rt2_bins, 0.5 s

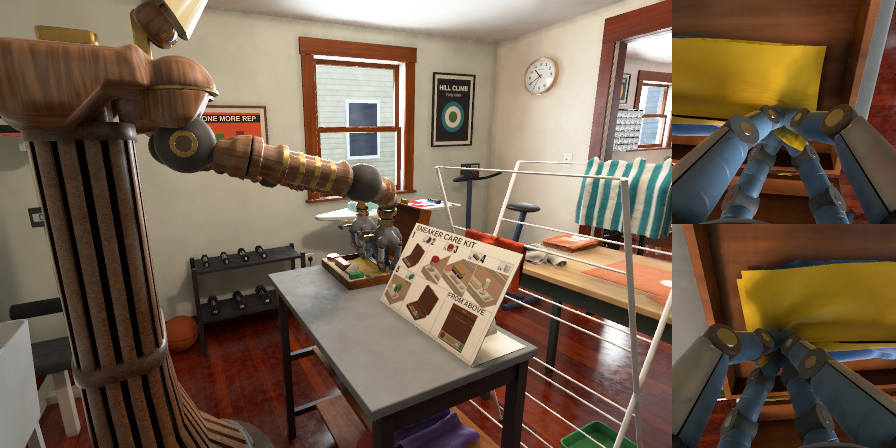R 816 13 44, 1 9 -100, 79 61 6, 5, tips 0 -16 179, 8 -4 183, -2 9 183, -14 1 181. L 838 191 46, -1 -8 -100, -62 79 -6, 5, tips 0 12 179, 11 2 183, -2 -13 181, -13 -4 180. Base. Camera -6 -1088 539, 47 86 -22, 87 -49 -3

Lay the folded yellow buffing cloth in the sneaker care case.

0 128 128 128 128 128 128 189 128 109 130 166 128 131 129 167 132 103 128 132 128 128 128 128 128 128 196 128 152 131 159 128 131 128 102 133 103 128 132 128 128 128
